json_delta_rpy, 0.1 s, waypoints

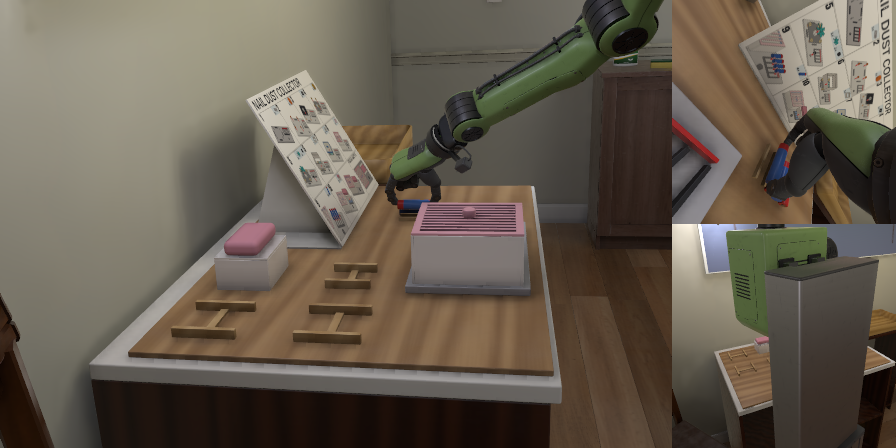R 360 -646 829, -16 -49 -85, 95 -32 1, 39, tips 15 10 124, 15 84 125, 6 43 64, -10 42 57. Base. Camera 640 768 1238, -9 -95 -30, -99 11 -6

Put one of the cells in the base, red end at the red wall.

{"arm": {"position": {"x": 8.7, "y": 33.0, "z": 23.3}, "rotation": {"roll": -0.2, "pitch": 0.8, "yaw": 0.7}, "grip": 0.25, "thumb": {"thumb_x": -0.1, "thumb_y": 12.3, "thumb_z": -1.0}, "index": {"index_x": 1.4, "index_y": -11.0, "index_z": -0.3}, "middle": {"middle_x": 0.1, "middle_y": 0.0, "middle_z": -0.8}, "ring": {"ring_x": 0.0, "ring_y": 0.6, "ring_z": -0.8}}}
